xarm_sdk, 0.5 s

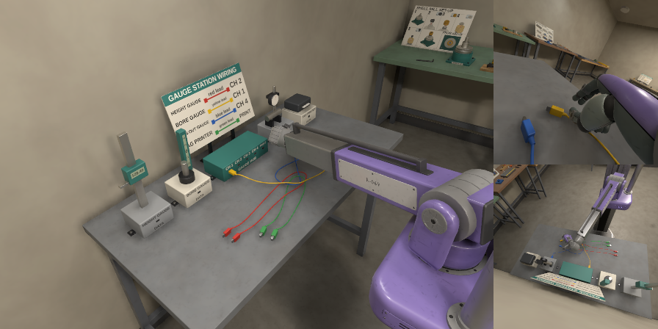R 598 -398 892, -16 -47 -87, -79 -47 40, 19, tips 17 49 118, 21 82 123, 5 83 123, -8 25 74, -19 28 73. Base. Camera 19 686 1720, 56 -59 -58, -76 -65 -6
arm.set_servo_cartesian([598.1, -397.6, 892.1, 155.3, -17.2, -51.4])
arm.set_gripper_position(169)
arm.move_thumb(16.7, 49.3, 117.8)
arm.move_index(21.0, 82.4, 123.2)
arm.move_middle(4.9, 83.2, 123.4)
arm.move_ring(-8.0, 25.5, 74.4)
arm.move_little(-18.8, 28.3, 73.3)
base.move(0.0, 0.0, 0.0)

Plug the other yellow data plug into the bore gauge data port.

arm.set_servo_cartesian([603.6, -408.2, 884.5, 154.7, -17.3, -51.3])
arm.set_gripper_position(142)
arm.move_thumb(18.2, 56.2, 113.4)
arm.move_index(21.5, 85.0, 122.6)
arm.move_middle(4.4, 87.5, 122.8)
arm.move_ring(-8.0, 25.9, 76.7)
arm.move_little(-16.2, 28.8, 72.3)
base.move(0.0, -0.1, 0.0)
